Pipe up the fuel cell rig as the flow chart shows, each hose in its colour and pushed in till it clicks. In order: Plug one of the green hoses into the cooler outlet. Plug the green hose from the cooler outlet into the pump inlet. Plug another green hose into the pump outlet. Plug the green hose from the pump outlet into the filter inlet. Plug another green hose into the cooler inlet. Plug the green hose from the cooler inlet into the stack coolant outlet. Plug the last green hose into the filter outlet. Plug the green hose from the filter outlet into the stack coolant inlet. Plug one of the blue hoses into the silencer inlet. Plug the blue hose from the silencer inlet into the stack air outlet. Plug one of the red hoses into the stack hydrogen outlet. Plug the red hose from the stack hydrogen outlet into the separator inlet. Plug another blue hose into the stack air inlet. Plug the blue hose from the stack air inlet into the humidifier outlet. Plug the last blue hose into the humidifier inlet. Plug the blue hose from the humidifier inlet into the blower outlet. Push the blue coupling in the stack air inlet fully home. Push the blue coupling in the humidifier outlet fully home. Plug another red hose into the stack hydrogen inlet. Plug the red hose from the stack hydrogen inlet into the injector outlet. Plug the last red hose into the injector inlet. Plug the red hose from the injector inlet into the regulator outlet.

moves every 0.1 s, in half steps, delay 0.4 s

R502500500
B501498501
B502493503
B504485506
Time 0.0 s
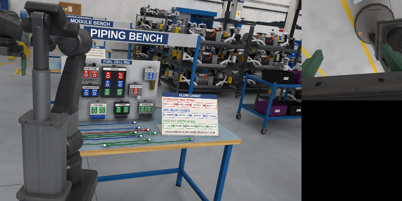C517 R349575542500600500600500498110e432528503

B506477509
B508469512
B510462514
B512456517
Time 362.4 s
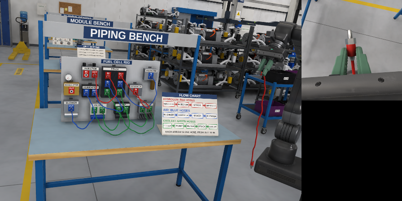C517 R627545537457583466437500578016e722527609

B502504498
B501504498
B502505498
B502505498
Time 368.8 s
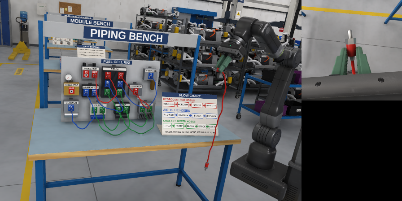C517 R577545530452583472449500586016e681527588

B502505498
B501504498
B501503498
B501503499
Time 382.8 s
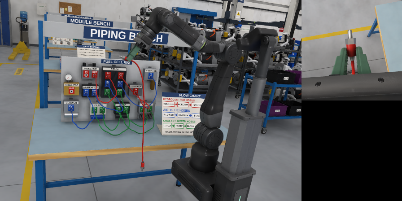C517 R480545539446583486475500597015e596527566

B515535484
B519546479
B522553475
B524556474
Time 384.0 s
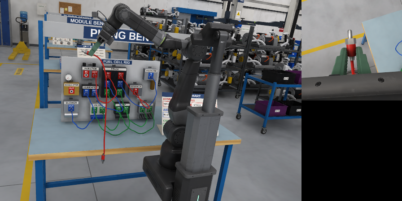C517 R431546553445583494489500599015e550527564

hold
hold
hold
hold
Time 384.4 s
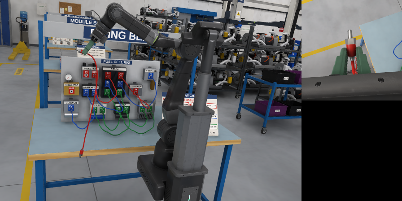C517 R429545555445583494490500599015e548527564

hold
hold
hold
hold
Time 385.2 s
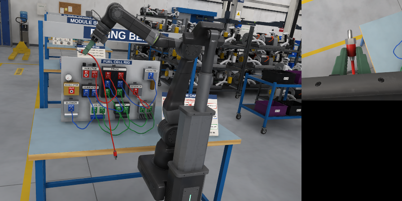C517 R428545555445583494490500599015e548527564

R404472551496534515500
R401472555498536516500
R402474557498536514500
R405484562499536512500
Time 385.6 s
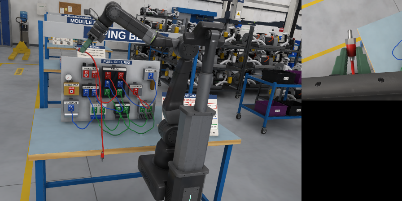C517 R420543559442581499500502600015e538527562

R409494570499538510500
R414500573500538508500
R416504574500538508500
R418508576498538508500
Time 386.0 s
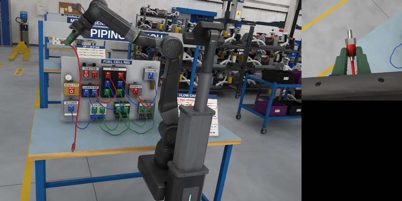C517 R399538571436576513526505597015e519530559

R423512578498536506500
R452530582498534501500
R486548583494532498500
R522560581493526496500
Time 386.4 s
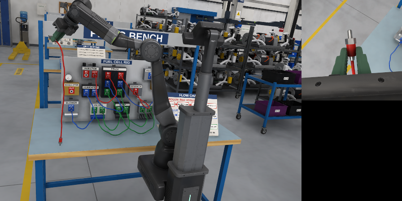C517 R380538586438572530551508586015e495538560

R543570575491520493500
R550574571490516493500
R551574569488516492500
R549576568488518492500
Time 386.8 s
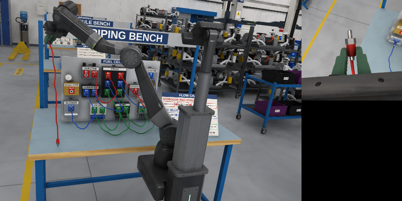C517 R371546603447574542570511570016e485543564

R549574568490518493500
R551574569489516495500
R552572571487516494500
R550572571487516494500
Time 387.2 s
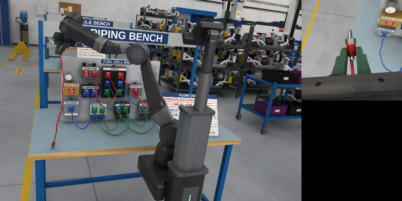C517 R381562619456579542579512560016e493539569

R550568573490516493500
R553562576489514488500
R556554581490512485500
R554548586491512481500
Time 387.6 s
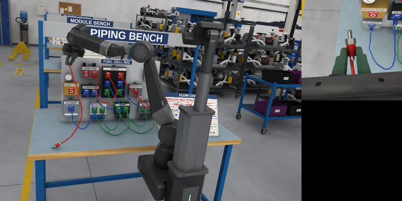C517 R391579634464585539586514549016e496538575

R550544587492512479500
R535538581492508483500
R517532570495504490500
R505522554497502495500
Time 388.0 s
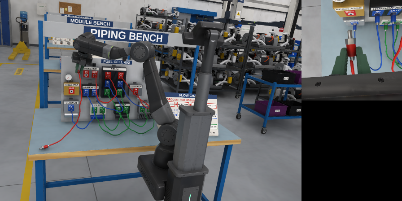C517 R402592651476590536592509539016e494540583

R500516537499502498500
R501506519
R501500504
R502496499
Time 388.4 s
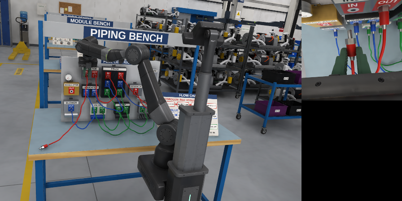C517 R408600667488594531594501534016e487547592

hold
hold
hold
R503496497
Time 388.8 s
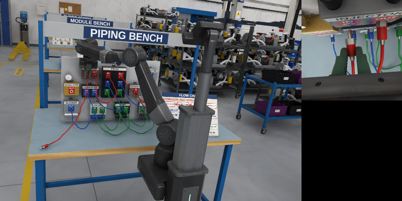C517 R407602671489594531594500533016e485549594

R504496495
R504496495
hold
hold
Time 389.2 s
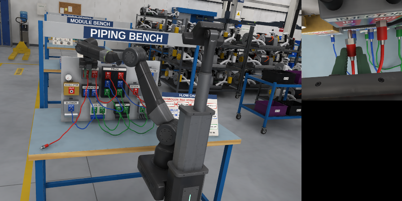C517 R407602671489594531594500533016e485549594

R501498504
R499498512
R498500514
R499500512
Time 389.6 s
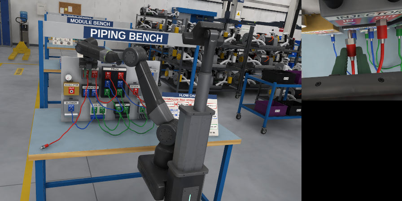C517 R407601671488594531594500533016e485548594

R499498512
R499496512
R500498508500500500500
hold
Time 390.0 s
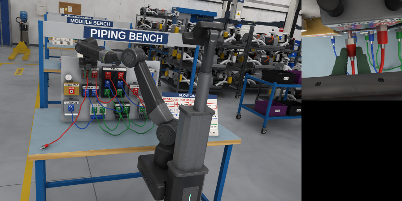C517 R406602673489594531594500533016e484550596

hold
R499500512
R496500520504500501500
R493500525
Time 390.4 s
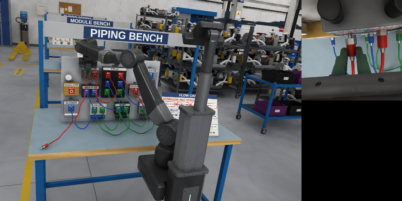C517 R406601675489595531594500533015e482552597

R492500527
hold
R497500518
hold
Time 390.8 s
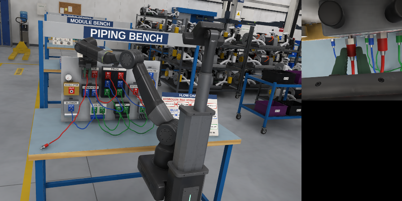C517 R405601676490594531594500533015e481553599

hold
hold
R499500510503500503500
R501498502501500502500
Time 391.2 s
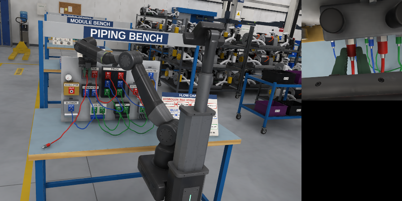C517 R405601677490595530594500533015e480555600

R503498497
R506498495
R505498495500500500500
hold
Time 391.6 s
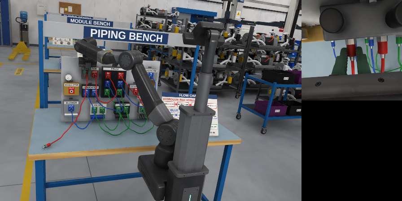C517 R405601677489595530594500533015e480554599

hold
R504498499
R504498501500500500515
R501498502
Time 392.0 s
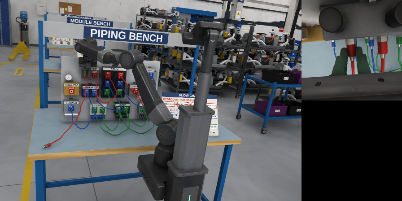C517 R405601677489595531594500533015e481553599

hold
R502498501
hold
hold
hold
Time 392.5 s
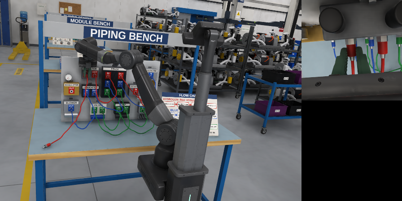C517 R405601677489595530594500533015e481554599

hold
hold
hold
R504472485500498500500
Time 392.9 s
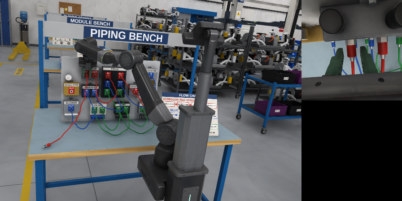C517 R405602677489595530594500533030e481554599

R503450468500492500503
R497456451502480501500
R489482443502470501500
R482504441502464501500
R478516440502462501500
R477524441500462500500
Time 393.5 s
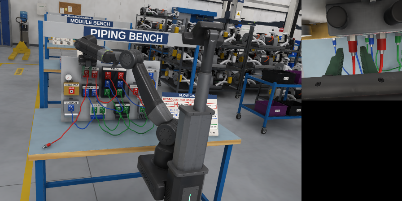C517 R405595673488595530593500537030e483551596

R479530444500462500500
R478536446502462501500
R476538445501462502500
R476540445499462502500
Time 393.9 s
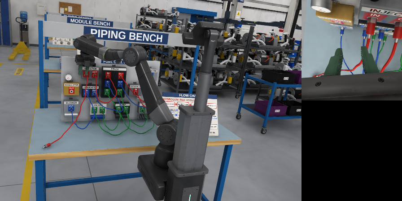C517 R400597661480594527580499560033e487546589

R478542448500460500500
R479544448500460500500
R479544448499462502500
R479542448499462502500
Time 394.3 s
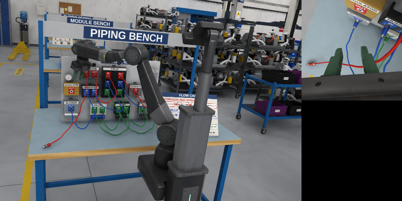C517 R395605649473594521560499580033e488544585

R479544448501462502500
R481546451499462502500
R483546451499462502500
R485548452499462502500
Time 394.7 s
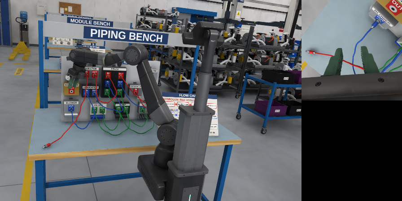C517 R389615638467594513534499594033e487545583

R485550452499462502500
R487552452499462502500
R489552453499462502500
R492554454499462502500
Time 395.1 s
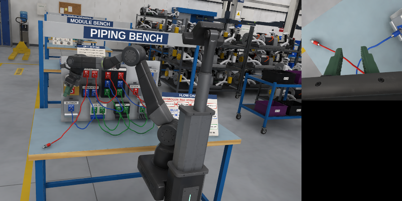C517 R385625628464593503506499600033e484546582

R492556454499462502500
R492556454499460502500
R494556455500460500500
R496556457499462502500
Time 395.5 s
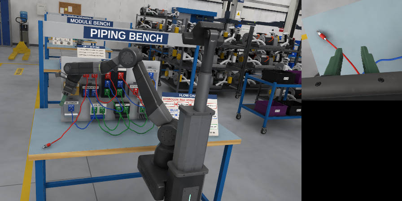C517 R381637618464593492478499598033e479549582

R498556458498462501500
R500556458498462501500
R499556460499462502500
R498554462500464500500
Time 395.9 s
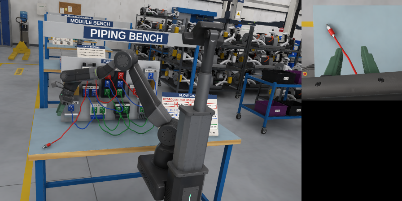C517 R379649608467593482451499587033e473554582

R499550466498468499500
R501548475498476501500
R502542484499484502500
R502524492
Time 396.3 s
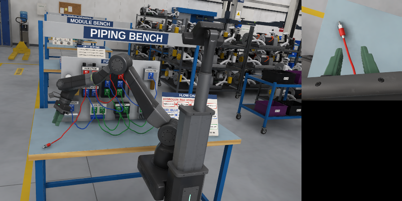C517 R379662600472592473429499570033e466560582

R503508497500498500500
hold
hold
R496500493508502494496
